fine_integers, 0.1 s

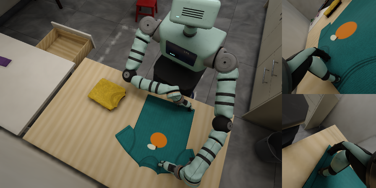R 270 169 13, 0 1 -100, -25 97 1, 57, tips 13 5 104, 18 74 105, 3 75 105. L 635 261 13, 0 0 -100, -26 97 0, 59, tips 13 -3 105, 18 -73 105, 3 -74 105. Base. Camera 739 179 995, -36 -27 -89, -57 82 -2
27026,16923,1299,-3984,31155,132,5697,1265,460,10434,1782,7363,10533,327,7470,10496,63539,26130,1318,-4094,31103,-64,5860,1274,-263,10500,1765,-7349,10536,344,-7416,10517,0,0,0

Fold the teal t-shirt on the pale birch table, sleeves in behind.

27082,16885,979,-4006,31165,25,2155,1365,3060,10134,1682,5663,10433,327,6470,10396,63581,26269,916,-4090,31144,-28,1002,1474,-3963,9800,1665,-4849,10136,344,-6116,10317,6,-4,-3
